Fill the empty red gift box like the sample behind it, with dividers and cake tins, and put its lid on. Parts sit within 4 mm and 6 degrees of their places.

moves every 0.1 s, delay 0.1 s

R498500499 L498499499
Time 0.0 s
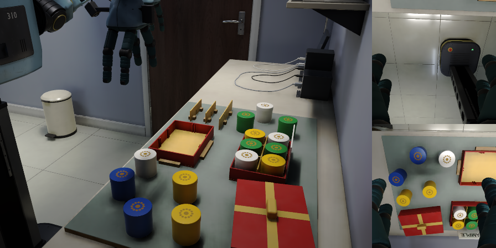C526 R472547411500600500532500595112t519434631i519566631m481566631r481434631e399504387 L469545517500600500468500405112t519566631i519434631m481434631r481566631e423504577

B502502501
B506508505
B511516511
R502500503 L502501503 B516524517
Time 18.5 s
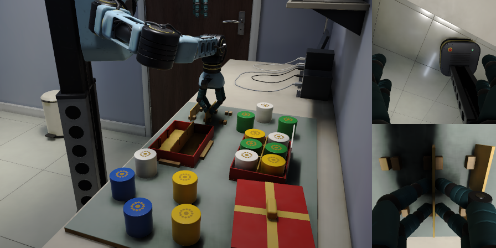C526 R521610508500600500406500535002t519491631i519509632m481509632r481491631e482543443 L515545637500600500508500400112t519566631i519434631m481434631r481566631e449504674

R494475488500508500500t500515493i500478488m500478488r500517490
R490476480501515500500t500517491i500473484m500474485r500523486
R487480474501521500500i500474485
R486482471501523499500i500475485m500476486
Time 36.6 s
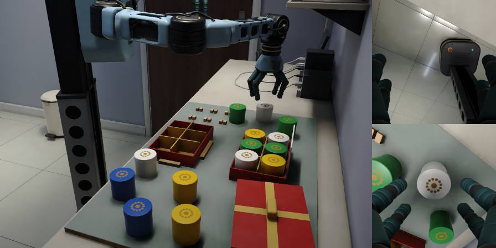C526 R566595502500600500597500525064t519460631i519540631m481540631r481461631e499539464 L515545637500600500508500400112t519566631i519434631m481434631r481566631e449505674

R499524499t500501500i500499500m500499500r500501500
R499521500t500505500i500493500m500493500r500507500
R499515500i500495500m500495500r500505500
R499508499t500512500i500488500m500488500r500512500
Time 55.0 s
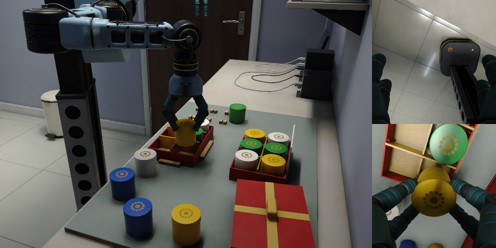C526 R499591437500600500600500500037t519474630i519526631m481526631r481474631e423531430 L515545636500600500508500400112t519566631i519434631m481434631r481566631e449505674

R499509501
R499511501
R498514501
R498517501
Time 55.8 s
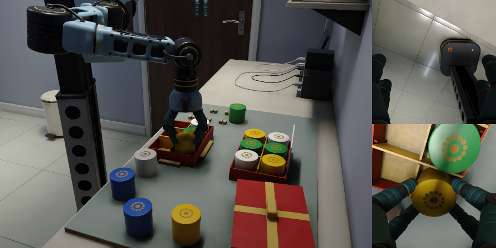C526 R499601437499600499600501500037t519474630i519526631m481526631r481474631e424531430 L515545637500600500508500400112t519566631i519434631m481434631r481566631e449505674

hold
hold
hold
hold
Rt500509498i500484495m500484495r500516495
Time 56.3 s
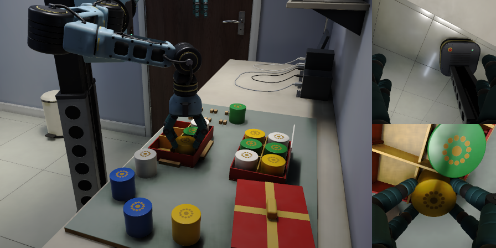C526 R499603437499600499600501500037t519474630i519526631m481526631r481474631e425531430 L515545637500600500508500400112t519566631i519434631m481434631r481566631e449505674

R499499500t500503500i500495499m500494499r500506499
R499498500t500499500i500501500m500501500r500499500
R499496500t500497500i500503500m500503500r500497500
R499489500t500496500i500504500m500504500r500496500
R497482499500499499500
R486479492500494500500i500503500m500503500r500497500e482502504
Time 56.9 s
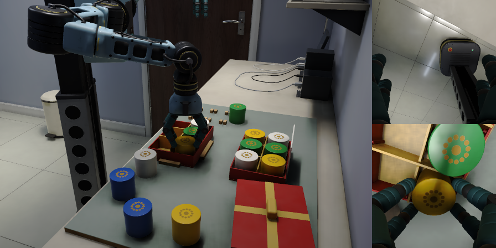C526 R499603437499600499600501500042t519471631i519529631m481529631r481471631e425531430 L515545636500600500508500400112t519566631i519434631m481434631r481566631e449505674

R473481484500488500500t500498500e470498509
R463486477500483500500m500502500e461497513
R458491474500480500500t499494500i500506500m500506500r500494500e460496516
R457493474501479501500t499492500i500508500m500508500r500492500
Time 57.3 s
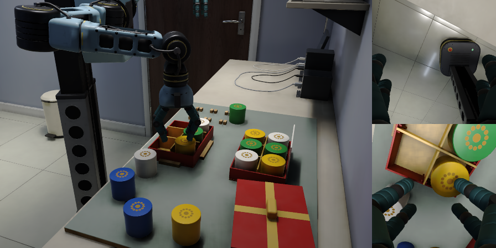C526 R491596432500600499599500512048t519468631i519532631m481532631r481468631e415530433 L515545637500600500508500400112t519566631i519434631m481434631r481566631e449505674

R459495475501479501500
R466495479500483501500
R474496484500487501500
R485497491
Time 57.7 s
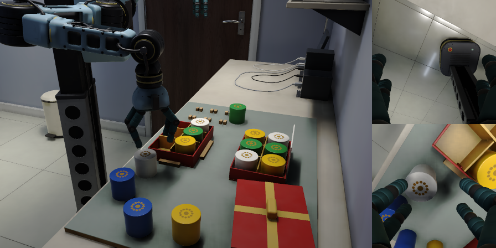C526 R477594424500600500593500536062t518461631i519539631m481539631r481461631e403529439 L514545637500600500508500400112t519566631i519434631m481434631r481566631e449505674

hold
R498500499500499500500
hold
hold
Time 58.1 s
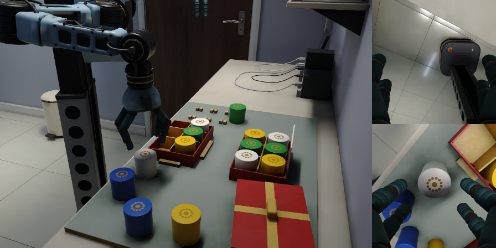C526 R474593421500600500591500542063t518460631i519540631m481539631r481460631e401528440 L515545637500600500508500400112t519566631i519434631m481434631r481566631e449505674

R499507501
R499515501
R499522501e502506498
R500524501t500501500i500499500m500499500r500501500
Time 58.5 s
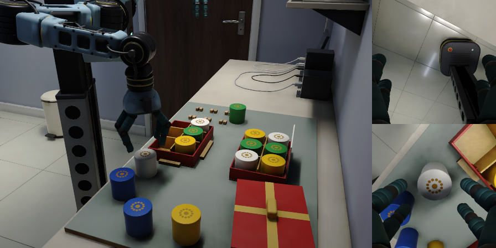C526 R474595421500600500591500542063t518460631i519540631m481539631r481460631e401528440 L514545637500600500508500400112t519566631i519434631m481434631r481566631e449505674

R500520501t500505500i500492500m500493500r500507500
R499514501i500495500m500495500r500505500
R499508500t500512500i500488500m500488500r500512500
R499504500t500512500i500488500m500488500r500512500
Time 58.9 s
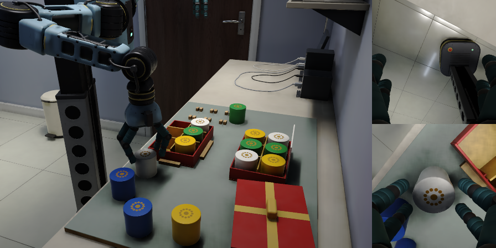C526 R474603421500600500591500542056t518464631i519535631m481536631r481464631e402530439 L515545636500600500508500400112t519566631i519434631m481434631r481566631e449505674

R499502500t500505500i500496500m500495500r500505500
Rt500504499i500492498m500492498r500508498
Rt500509498i500484496m500484496r500516496
Rt500514496i500477493m500476493r500523493
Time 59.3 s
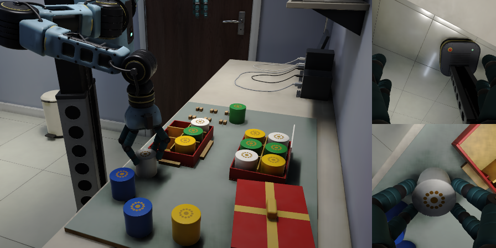C526 R474604421500600500591500542040t518472631i519528631m481528631r481472631e402530439 L515545637500600500508500400112t519566631i519434631m481434631r481566631e449505674

hold
R499498501m500478493
R500491502500499500500i500480494
R501482505500497500500
R505472513500491500500
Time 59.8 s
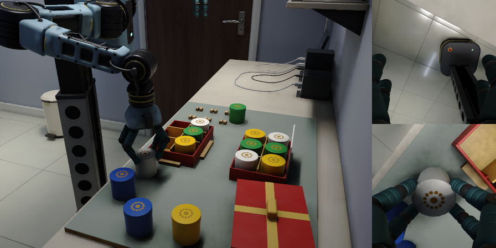C526 R474603421500600500591500542037t519474630i519526630m481527631r481473631e402530439 L515545636500600500508500400112t519566631i519434631m481434631r481566631e449505674

R509466523500485500500
R513466531500481500500
R515471536500480500500e508502495
R516481538500480500500
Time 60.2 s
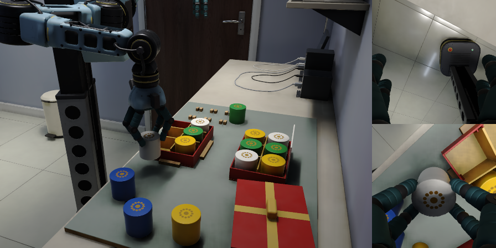C526 R477593428500600500583500556037t519474630i519526630m481527631r481473631e402528439 L515545637500600500508500400112t519566631i519434631m481434631r481566631e449505674

R516491536500481500500
R512501528501485500500
R508508519501489500500
R504508510
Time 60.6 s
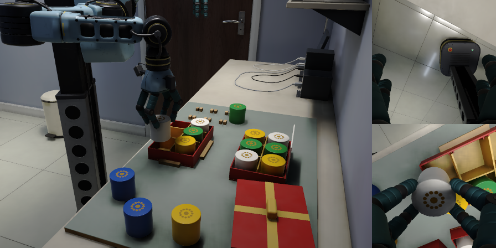C526 R483588440500600499568501573037t519474630i519526630m481527631r481473631e407529437 L515545637500600500508500400112t519566631i519434631m481434631r481566631e449505674

R500504505
hold
hold
hold
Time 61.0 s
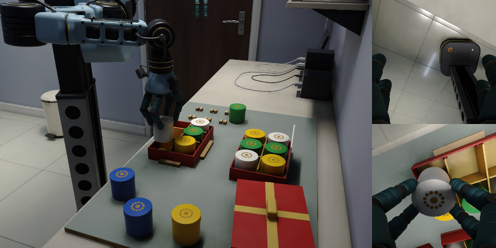C526 R484591443499600500565500576037t519474630i519526630m481527631r481473631e408529436 L515545637500600500508500400112t519566631i519434631m481434631r481566631e449505674

hold
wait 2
R499500499
hold
hold
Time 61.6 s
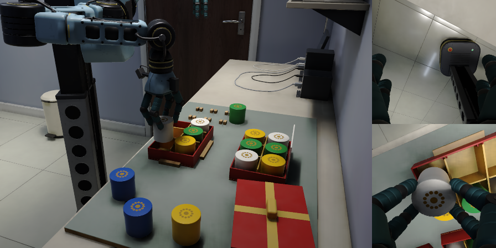C526 R484591443500600500565500576037t519474630i519526630m481527631r481473631e408529436 L515545637500600500508500400112t519566631i519434631m481434631r481566631e449505674

hold
R499502501500499500500
R499505501
R499508501
R499511500
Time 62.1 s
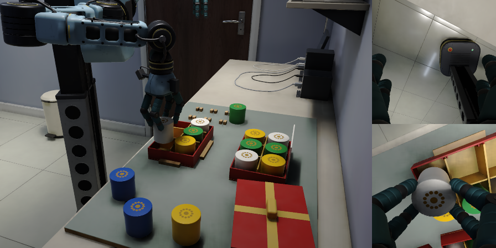C526 R484592443500600500564500577037t519474630i519526630m481527631r481473631e408529436 L515545637500600500508500400112t519566631i519434631m481434631r481566631e449505674

R499515500
R499517500
R499519501e503504498
R499519500e503503498
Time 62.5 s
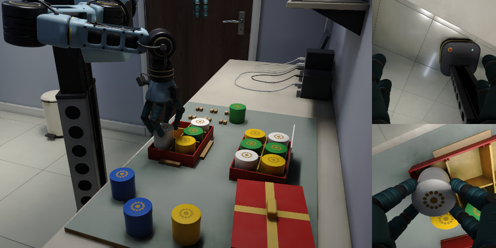C526 R484597443499600500564500577037t519474630i519526630m481527631r481473631e409528435 L515545637500600500508500400112t519566631i519434631m481434631r481566631e449505674

R499515500
R498511500
hold
hold
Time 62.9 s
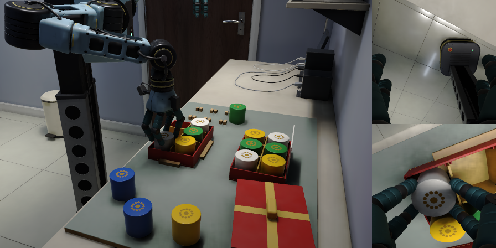C526 R484603443499600500564500577037t519474630i519526630m481527631r481473631e411529435 L515545637500600500508500400112t519566631i519434631m481434631r481566631e449505674

hold
Rt500509498i501485496m501484496r501516496
R499499500t500503500i500495499m500494499r500506499
R499498500t500499500i500501500m500501500r500499500
R499496500t500497500i500503500m500503500r500497500
R499492500t500496500i500504500m500504500r500496500
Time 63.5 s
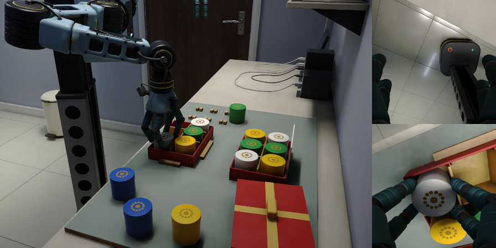C526 R484603443500600500564500577039t519473630i519527631m481528631r481472631e410529435 L515545637500600500508500400112t519566631i519434631m481434631r481566631e449505674

R499486501
R499480501i500503500
R499477501t500498500m500502500
R499482500i500502500r500499500
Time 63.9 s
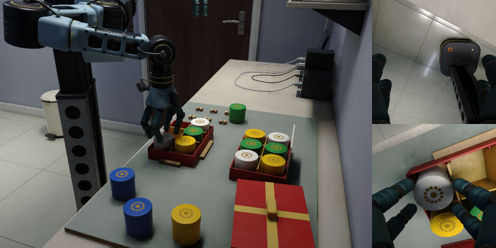C526 R484599443500600500564500577046t519469630i519531631m481531631r481469631e410529435 L515545637500600500508500400112t519566631i519434631m481434631r481566631e449505674

Rr500499500
hold
Rr500499500
hold
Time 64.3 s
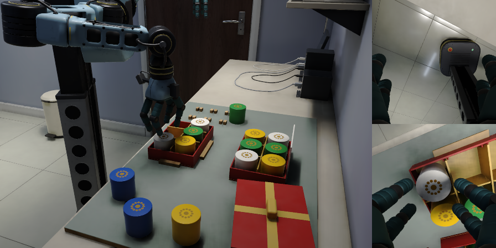C526 R484594443500600500564500577049t519468630i519532631m481532631r481468631e409528436 L515545637500600500508500400112t519566631i519434631m481434631r481566631e449505674

B500499500
B497494501
B491484504
B484472507
B478462509
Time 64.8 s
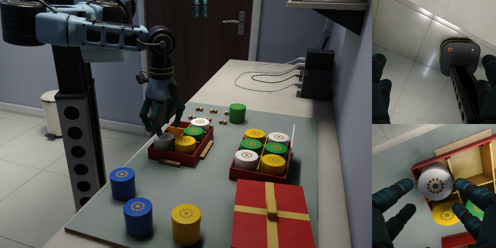C526 R484594441499600500564501577049t519468630i519532631m481532631r481467631e408528432 L513545635499600499508500400112t519566631i519434631m481434631r481566631e447505671

B474454511
B472449512
B470446513
B470446513
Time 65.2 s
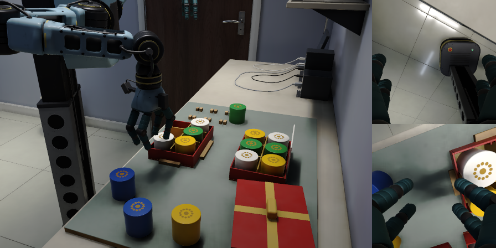C526 R477594422500600500561500579049t519468630i519532631m481532631r481467631e403528412 L501544617500600500511500401112t519566631i519434631m481434631r481566631e434505652

B471448513
B474453511
B478460509
B483469507
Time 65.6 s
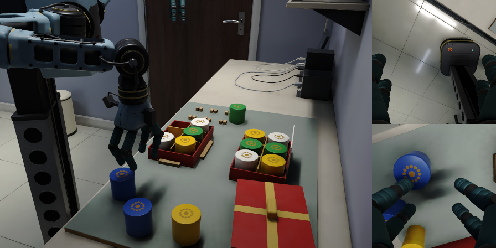C526 R472595400500600500558500581049t519468630i519532631m481532631r481467631e398528388 L488545596500600500515500401112t519566631i519434631m481434631r481566631e420505628

B489480505
B495491502
hold
hold
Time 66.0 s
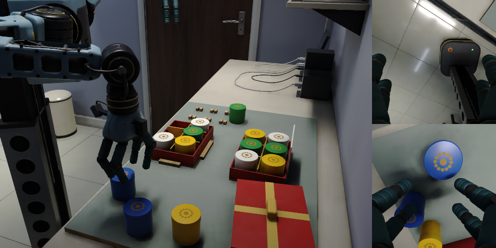C526 R469595391500600501557500582049t519468630i519532631m481532631r481467631e396528378 L482544587500600500517500401112t519566631i519434631m481434631r481566631e414505618

hold
hold
hold
hold
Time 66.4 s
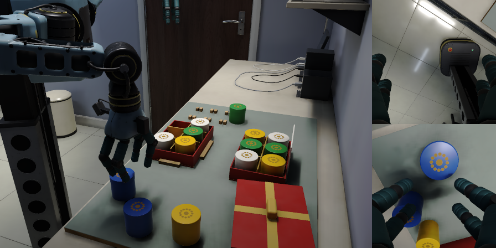C526 R470594392499600500557500582049t519468630i519532631m481532631r481467631e396528378 L483545588500600500517500401112t519566631i519434631m481434631r481566631e415505619

hold
hold
R506499495500501500500t500492500i500508500m500508500r500492500
R515499487
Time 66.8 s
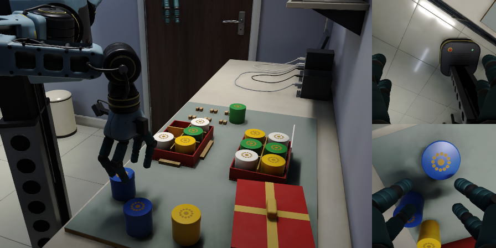C526 R470594392499600500557500582049t519468630i519532631m481532631r481467631e396528378 L483545588500600500517500401112t519566631i519434631m481434631r481566631e415505618

R527499476500503500500
R536498469500503500500m500503500r500497500
R543498464499504499500
R545498462499504499500
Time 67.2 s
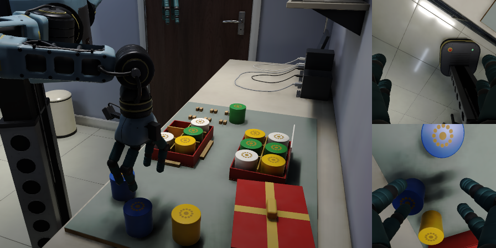C526 R478594385499600501559500581064t519460630i519539631m481540631r481460631e403529375 L483545587500600500517500401112t519566631i519434631m481434631r481566631e415505619

R543498464499504499500
R538497468499504499500
R530498475499503499500
R521498482499502499500
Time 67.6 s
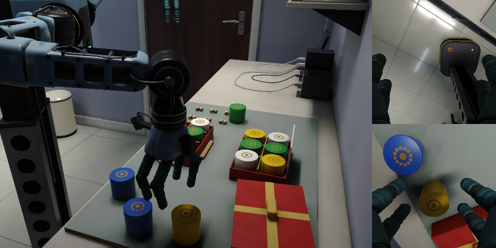C526 R494594372499600501563500578064t519460630i519540631m481540631r481460631e418531373 L483545587500600500517500401112t519566631i519434631m481434631r481566631e415505619

R512498490
R505498495499501499500
R500499499
hold
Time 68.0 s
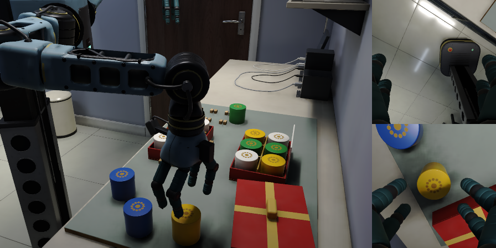C526 R500593367499600501564500577064t519460630i519540631m481540631r481460631e424532373 L483545587500600500517500401112t519566631i519434631m481434631r481566631e415505619

hold
hold
R499507500
R499515500
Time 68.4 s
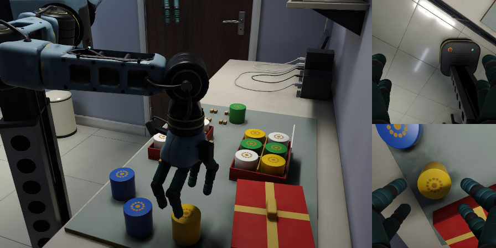C526 R499594367500600500565500576064t519460630i519540631m481540631r481460631e424532373 L483545587500600500517500401112t519566631i519434631m481434631r481566631e415505619

R499521500
R499523501t500501500i500499500m500499500r500501500
R499519501t500505500i500492500m500493500r500507500
R499514501i500495500m500495500r500505500
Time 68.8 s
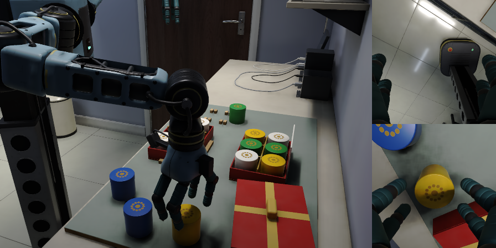C526 R500601367500600500565500576064t519460630i519540631m481540631r481460631e424532373 L483545587500600500517500401112t519566631i519434631m481434631r481566631e415505619

R499508501t500513500i500488500m500488500r500512500
Rt500512500i500488500m500488500r500512500
R499501500t500508500i500492500m500492500r500508500
Rt500504500i500492499m500492499r500508499
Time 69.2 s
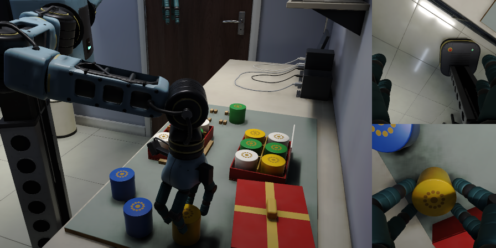C526 R500604367500600500565500576041t519472631i519529631m481529631r481471631e425532373 L483545587500600500517500401112t519566631i519434631m481434631r481566631e415505619

Rt500509498i500485496m500485496r500515496
Rt500514496i500477493m500477493r500523493
hold
R499498501
R499491505
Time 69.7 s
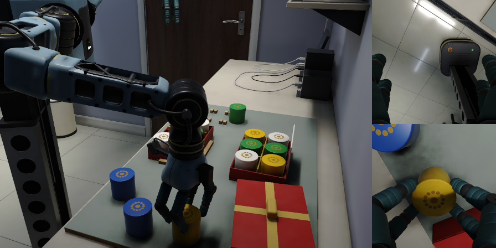C526 R500604367500600500565500576037t519474630i519527631m481527631r481473631e425532373 L483545587500600500517500401112t519566631i519434631m481434631r481566631e415505619

R498484513
R498480530e495501499
R497480546e496502500
R497481557
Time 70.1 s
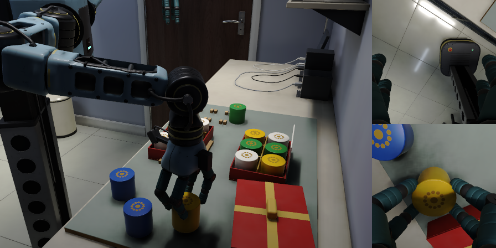C526 R499599373500600500565500576037t519474630i519527631m481527631r481473631e424532373 L483545587500600500517500401112t519566631i519434631m481434631r481566631e415505619

R496482562
R496482564
R495482565
R496482565
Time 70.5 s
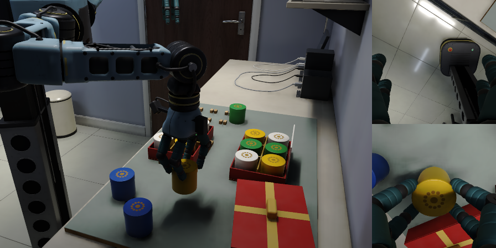C526 R498593395500600499565500576037t519474630i519527631m481527631r481473631e425532373 L483545587500600500517500401112t519566631i519434631m481434631r481566631e415505618

R496483564
R496485565
R496487565
R496491566
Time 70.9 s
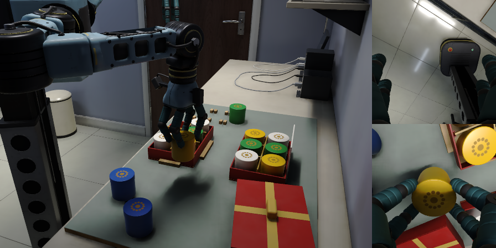C526 R497587418500600499565501576037t519474630i519527631m481527631r481473631e433533374 L483545587500600500517500401112t519566631i519434631m481434631r481566631e415505618

R496496566
R495498567e549504519
R495500567e551502524
R495499567
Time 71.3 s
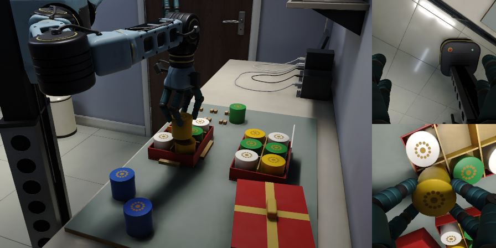C526 R496586441500600499565501576037t519474630i519527631m481527631r481473631e449536379 L483545587500600500517500401112t519566631i519434631m481434631r481566631e415505619

R496500566
R496502561
R496506554
R496511540
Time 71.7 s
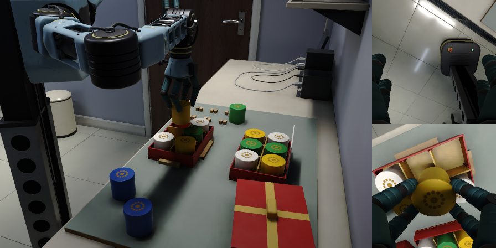C526 R495586463500600499565501576037t519474630i519527631m481527631r481473631e467537391 L483545588500600500517500401112t519566631i519434631m481434631r481566631e415505619

R497513526
R498510513
R499505505
hold
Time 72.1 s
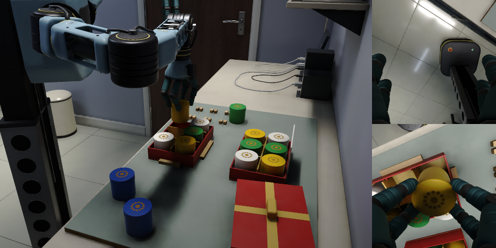C526 R495590472499600499565501576037t519474630i519527631m481527631r481473631e474539399 L483545588500600500517500401112t519566631i519434631m481434631r481566631e414505619

hold
hold
R499502499500500499500
R498506498500500498500
R498509498
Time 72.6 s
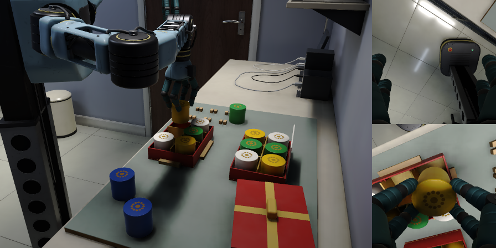C526 R495591472500600500565500576037t519474630i519527631m481527631r481473631e474539399 L483545588500600500517500401112t519566631i519434631m481434631r481566631e414505619

R499511499
R499514499
R499518500
R499520499
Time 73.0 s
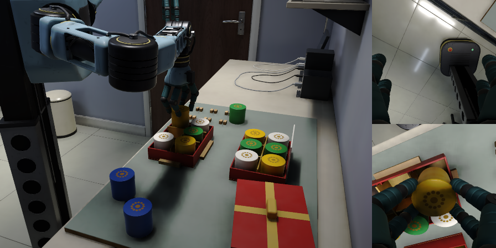C526 R495596472501600500565499576037t519474630i519527631m481527631r481473631e474541398 L483545588500600500517500401112t519566631i519434631m481434631r481566631e414505619

R499520499
R499516500
R499511500
hold
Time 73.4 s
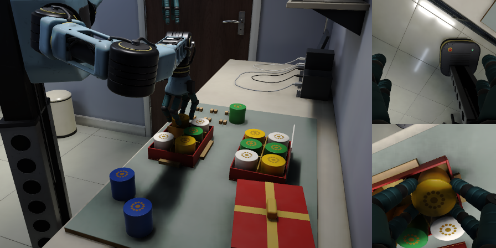C526 R495602472501600500565499576037t519474630i519527631m481527631r481473631e474544399 L483545588500600500517500401112t519566631i519434631m481434631r481566631e414505619

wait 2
Rt500506498i500489497m500489497r500511497
R499499499t500499500i500499500m500499500r500499500
Rt500498500i500502500m500502500r500498500
R499496500t500496500i500504500m500504500r500496500e501494499
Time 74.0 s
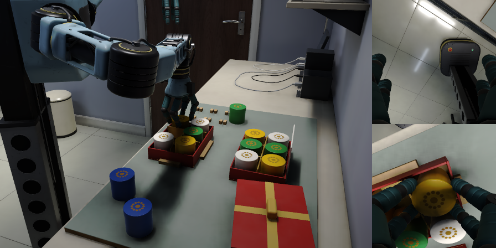C526 R495603472501600500565499576040t519472630i519528631m481528631r481472631e473544399 L483545588500600500517500401112t519566631i519434631m481434631r481566631e415505619

R499490500i500504500m500504500e502493501
R502483501
R515481508500505500500t500498500m500502500r500498500
R530483517500510500500t499498501m500502500
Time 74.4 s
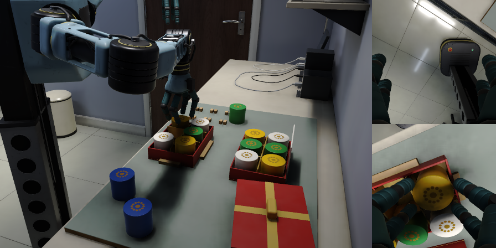C526 R495599472501600500565499576046t519469630i519531631m481531631r481469631e474542399 L483545588500600500517500401112t519566631i519434631m481434631r481566631e415505619

R543488525500516500500i500501500
R550492529500518500500t499494501i500506500m500506500r500494500
R553495531500520500500t500493500i500508500m500508500r500492500
R554496531500520500500e520496546
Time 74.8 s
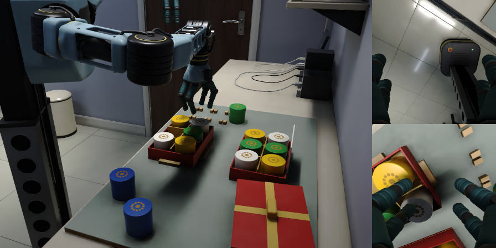C526 R511595481500600499578501563053t518465631i519534631m481534631r481466631e481542409 L483545588500600500517500401112t519566631i519434631m481434631r481566631e415505619

R554496530501521499500t500496500
R553496530501520499500
R549496528501519498500
R544496525500517498500
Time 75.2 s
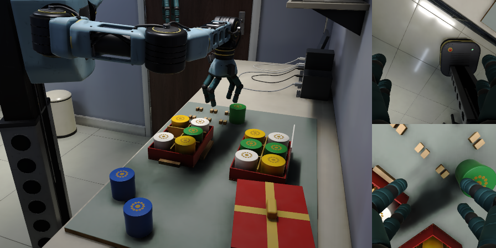C526 R530594492498600500591502542063t518460631i519539631m481540631r481460631e487540426 L483545588500600500517500401112t519566631i519434631m481434631r481566631e414505619

R534497519500514498500
R524498513500510498500
R513499507
R506499502
